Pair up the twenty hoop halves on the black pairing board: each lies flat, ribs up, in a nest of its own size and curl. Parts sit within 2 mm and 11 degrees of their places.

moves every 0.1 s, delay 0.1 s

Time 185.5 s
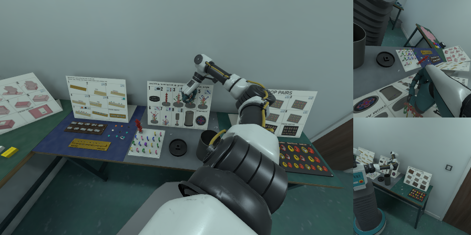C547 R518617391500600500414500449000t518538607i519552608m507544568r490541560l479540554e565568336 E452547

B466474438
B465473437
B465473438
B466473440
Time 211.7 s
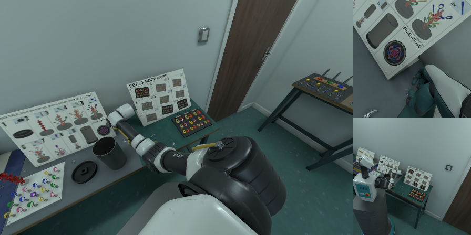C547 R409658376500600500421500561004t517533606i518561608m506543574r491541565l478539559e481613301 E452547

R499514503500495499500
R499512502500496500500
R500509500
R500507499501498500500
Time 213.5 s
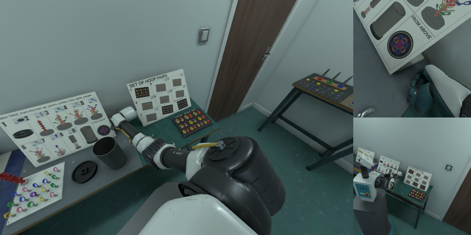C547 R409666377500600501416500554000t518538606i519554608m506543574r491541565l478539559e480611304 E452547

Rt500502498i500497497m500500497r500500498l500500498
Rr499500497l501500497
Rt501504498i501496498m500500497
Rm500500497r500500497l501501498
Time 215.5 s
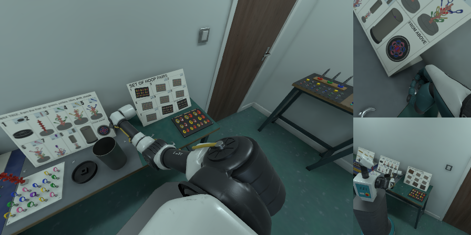C547 R409662377501600500416500554000t518538606i519553608m506544565r490541559l478541553e481611304 E452547

R501482499500506500500
R502471499500510500500
R506462499500513500500
R513455501501516499500
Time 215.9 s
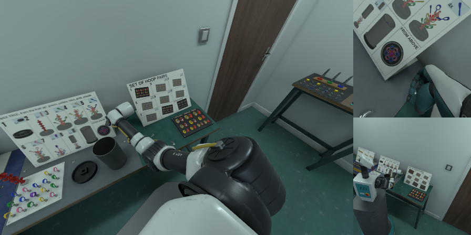C547 R409656377500600500420500561000t518538606i519553608m506544565r490541559l478541553e480612303 E452547

R521453503501518498500
R531456505501520498500
R540463507501520498500
R548475509501519497500
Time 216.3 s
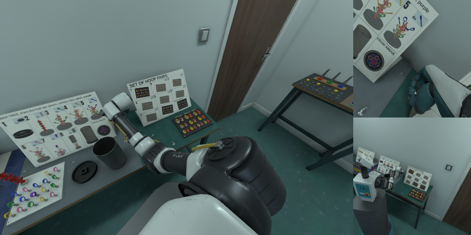C547 R417639379502600501438500578000t518538606i519553608m506544565r490541559l478541553e481613301 E452547

R553484511500519497500
R555494511500519497500
R556499511500519498500t500503499m500501500r500501499
R556503510500519498500
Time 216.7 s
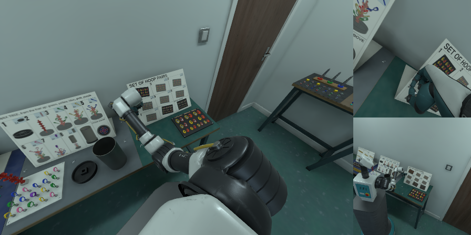C547 R440632384505600501464501593000t518538606i519553608m506544565r490541559l478541553e489617303 E452547

R556505510500519498500
R555506510500518498500
R555506511500518498500
R555506511500518499500
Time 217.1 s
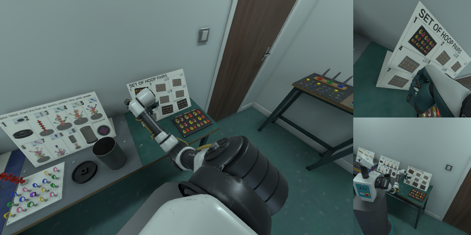C547 R463635388507600499489501599000t518538606i519553608m506544565r490542558l478541553e504622307 E452547

R555507510500518500500
R555507510500517500500
R555508510500517500500
R554508510501517501500
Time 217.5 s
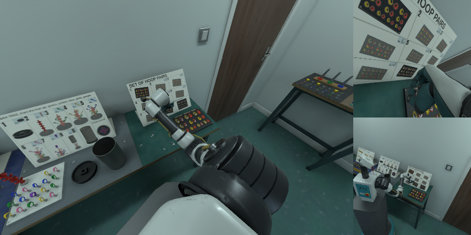C547 R485638393506600498514502599000t518538606i519553608m506544565r490542558l478541553e523622311 E452547

R554508510501517501500
R554508511501517501500
R554509511501517501500
R554510510501516501500
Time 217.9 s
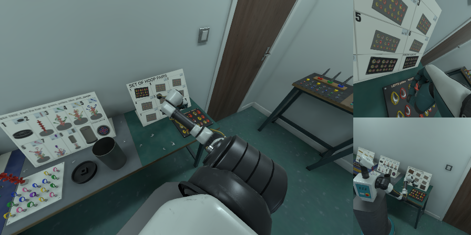C547 R504642397504600497534501594000t518538606i519553608m506544565r490542558l478541553e544616315 E452547

R554510510501516501500
R554511510502516501500
R553512511502516501500
R550512510501515501500
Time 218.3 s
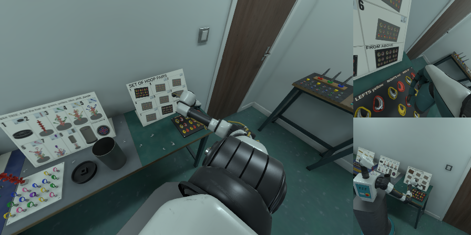C547 R526647401502600498555500584000t518538606i519553608m506544565r490542558l478541553e564604318 E452547

R546513509501514501500
R537514507501512500500
R526514505501509500500t499504498
R515510502500506500500
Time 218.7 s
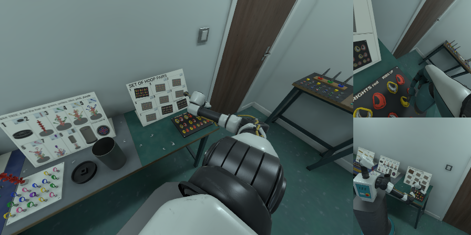C547 R546654406500600500571500570000t518538606i519553608m506544565r490542558l478541553e572594320 E452547

R508505500
R503501500
hold
hold
